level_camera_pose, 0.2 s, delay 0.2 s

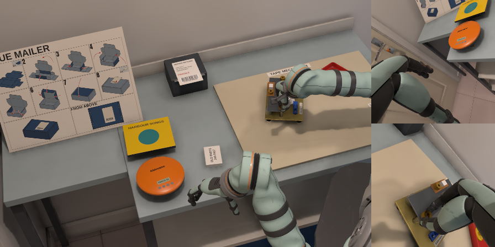R 194 1155 1181, -1 100 0, -22 0 98, 4, tips 13 28 104, 13 50 106, 6 38 53. L -16 1028 740, 0 100 0, 92 0 -40, 81, tips 13 10 103, 18 -89 104, 3 -89 105. Base. Camera 1222, -6 71 70, 100 8 0
R548789545499600500478500598004t500500500i500500500m500500500 L496757435500600500592500460081t500500500i500500500m500500500 B500500500

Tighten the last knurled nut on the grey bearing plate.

R548789545499600500448500585006t500499500i500502500m500500501
